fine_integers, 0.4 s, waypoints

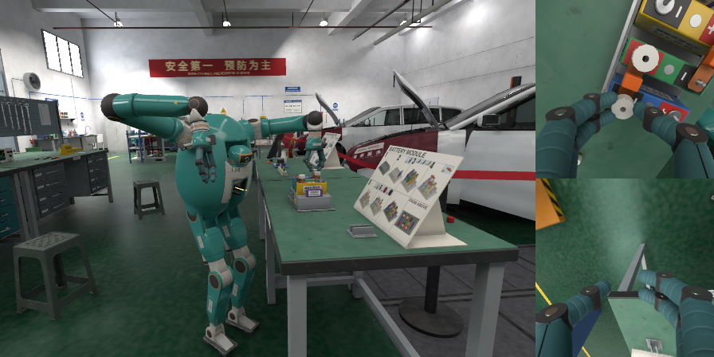R 395 -449 206, 28 -16 -95, -46 84 -28, 31, tips 0 -25 146, 12 24 147, -12 24 147. L 459 172 149, 0 -1 -100, -51 -86 1, 18, tips 0 18 145, 12 -17 147, -12 -17 146. Base. Camera 1101 -1073 378, -58 79 -19, 81 59 -3
39532,-44858,20553,-7543,27866,-3362,3142,0,-2486,14561,1152,2376,14659,-1152,2355,14663,45865,17198,14896,30235,-8232,-14,1751,0,1773,14492,1151,-1659,14662,-1152,-1718,14627,0,0,0

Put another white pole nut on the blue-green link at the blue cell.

39534,-44873,20515,-7543,27873,-3357,3127,0,-2464,14599,1152,2387,14654,-1152,2437,14660,45782,17351,14884,23135,-21066,46,209,0,980,14200,1152,-925,14432,-1151,-1077,14428,10,6,-3
